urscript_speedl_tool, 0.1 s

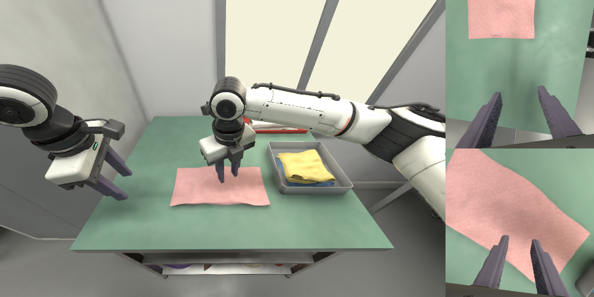R 16 375 283, 2 100 9, 88 -6 46, 36. L -263 337 225, 0 99 15, 22 15 -96, 58. Base. Head 0 43. Camera 455, 0 68 73, 100 0 0

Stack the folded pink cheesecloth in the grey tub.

speedl(in_tool([0.047, -0.032, 0.035, 0.08, -0.13, 0.67]), a=5) # right
rq_move(174) # right
speedl(in_tool([-0.004, 0.001, 0.001, -0.01, 0.00, -0.04]), a=5) # left
rq_move(140) # left
set_base([0.000, 0.000, 0.00])
set_head([0.00, 0.00])
